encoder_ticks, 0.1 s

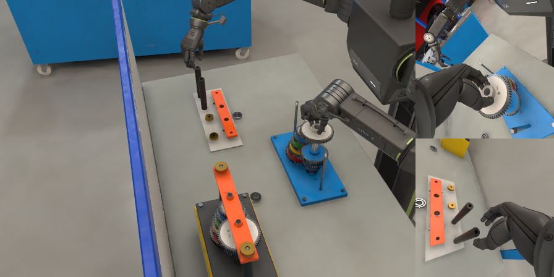R joints 99 61 -101 82 113 -54 -31, 589 -315 162, 0 0 -100, 71 71 0, 39, tips 12 14 105, 20 66 106, 5 65 106, -9 34 56, -18 33 50. L joints 91 73 -79 134 117 -66 -31, 339 159 205, 0 0 -100, 0 100 0, 21, tips 11 -22 104, 20 -55 105, 5 -56 105, -8 -36 47, -18 -35 43. Torso joints 709. Base. Camera 756 980 1047, -10 -71 -70, -97 21 -8
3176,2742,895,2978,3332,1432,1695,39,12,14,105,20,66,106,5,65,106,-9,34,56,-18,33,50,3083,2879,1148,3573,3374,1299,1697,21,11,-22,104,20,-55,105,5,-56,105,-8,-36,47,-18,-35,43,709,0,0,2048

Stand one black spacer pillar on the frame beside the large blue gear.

3144,2745,892,2983,3325,1464,1686,39,12,14,105,20,66,105,5,65,106,-9,34,56,-18,33,49,3047,2888,1127,3585,3334,1329,1684,7,13,-45,96,18,-45,102,4,-42,99,-9,-36,47,-18,-35,43,710,0,0,2048
